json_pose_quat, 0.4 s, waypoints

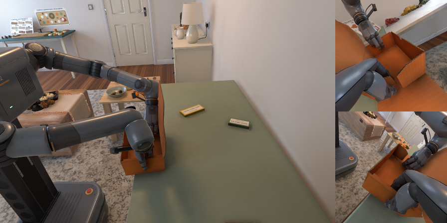R 636 -165 822, 6 -11 -99, -18 98 -11, 7, tips 17 32 124, 24 55 124, 6 56 123, -14 42 52. L 617 58 800, -14 -3 -99, -19 98 0, 0, tips 16 -36 123, 24 -50 125, 6 -50 124, -13 -49 121. Base. Camera 791 -711 1406, -8 84 -53, 100 6 -6
{"right": {"position": [0.636, -0.165, 0.822], "rotation": [0.026, -0.091, 0.994, -0.055], "gripper": 0.007, "thumb": [0.017, 0.032, 0.124], "index": [0.024, 0.055, 0.124], "middle": [0.006, 0.056, 0.123], "ring": [-0.014, 0.042, 0.052]}, "left": {"position": [0.617, 0.058, 0.800], "rotation": [0.073, 0.093, -0.993, 0.008], "gripper": 0.000, "thumb": [0.016, -0.036, 0.123], "index": [0.024, -0.050, 0.125], "middle": [0.006, -0.050, 0.124], "ring": [-0.013, -0.049, 0.121]}, "base": [0.000, 0.000, 0.000]}

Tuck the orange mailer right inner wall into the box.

{"right": {"position": [0.636, -0.171, 0.799], "rotation": [0.001, -0.088, 0.995, -0.043], "gripper": 0.008, "thumb": [0.017, 0.031, 0.124], "index": [0.024, 0.056, 0.123], "middle": [0.006, 0.057, 0.123], "ring": [-0.014, 0.042, 0.053]}, "left": {"position": [0.618, 0.058, 0.791], "rotation": [0.084, 0.093, -0.992, 0.007], "thumb": [0.019, -0.058, 0.115], "index": [0.023, -0.039, 0.120], "middle": [0.006, -0.045, 0.121], "ring": [-0.013, -0.045, 0.120]}}
